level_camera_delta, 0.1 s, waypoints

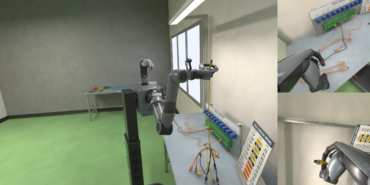R 421 101 1035, 62 -38 69, 77 48 -42, 1, tips 17 33 108, 25 55 109, 6 45 63, -14 43 56. L 270 646 1982, -35 90 -26, -94 -32 15, 12, tips 17 -26 107, 26 -66 109, 6 -44 75, -13 -41 67. Base. Camera 849, -2 22 98, 100 9 0

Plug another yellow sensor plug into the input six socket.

R500501500500500500501t504512495i499488493m500500500r500500500 L500501500500499500501t500501500i500500500m500500500r500500499
